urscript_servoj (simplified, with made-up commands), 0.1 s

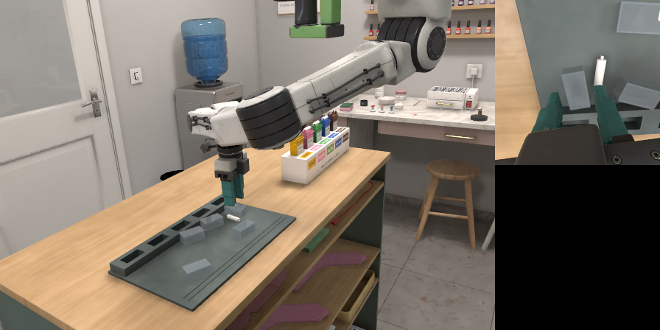R joints -88 76 104 102 -74 -80 139, 680 233 58, 0 0 -100, -40 92 0, 40. Torso joints 526. Base. Camera -157 830 531, 74 -58 -35, -63 -77 -6
servoj([-1.5291, 1.3351, 1.8137, 1.7793, -1.2867, -1.3897, 2.4288])
rq_move(145)
set_torso([0.526])
set_base([0.000, 0.000, 0.0000])

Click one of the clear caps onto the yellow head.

servoj([-1.5270, 1.3178, 1.8284, 1.7679, -1.2678, -1.3769, 2.4299])
set_base([0.000, 0.000, -0.0002])
